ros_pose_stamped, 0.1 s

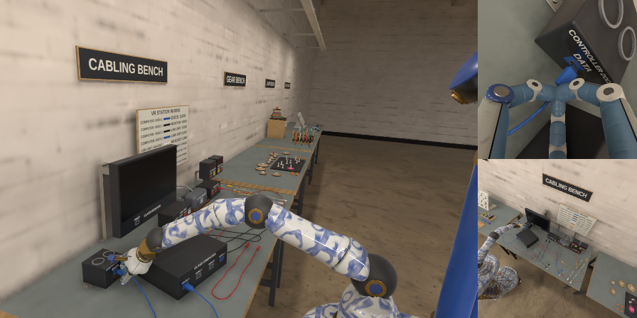R 825 14 43, 63 -17 -76, 15 -93 33, 0, tips 0 -9 136, 7 1 133, -5 4 137. Base. Camera 206 747 702, 29 -92 -24, -95 -32 6
pose: {position: {x: 0.8251, y: 0.0143, z: 0.0425}, orientation: {x: 0.930, y: 0.126, z: 0.320, w: 0.134}}
gripper: {position: 0.0000}
thumb: {thumb_x: 0.0000, thumb_y: -0.0094, thumb_z: 0.1357}
index: {index_x: 0.0066, index_y: 0.0006, index_z: 0.1335}
middle: {middle_x: -0.0047, middle_y: 0.0036, middle_z: 0.1368}
base: {forward: 0.0000, left: 0.0000, turn_left: 0.000}

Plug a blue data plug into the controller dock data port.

pose: {position: {x: 0.8189, y: 0.0098, z: 0.0411}, orientation: {x: 0.929, y: 0.132, z: 0.321, w: 0.131}}
gripper: {position: 0.0308}
thumb: {thumb_x: 0.0000, thumb_y: 0.0179, thumb_z: 0.1096}
index: {index_x: -0.0223, index_y: -0.0130, index_z: 0.0985}
middle: {middle_x: 0.0235, middle_y: -0.0141, middle_z: 0.0959}
base: {forward: 0.0005, left: 0.0000, turn_left: 0.000}
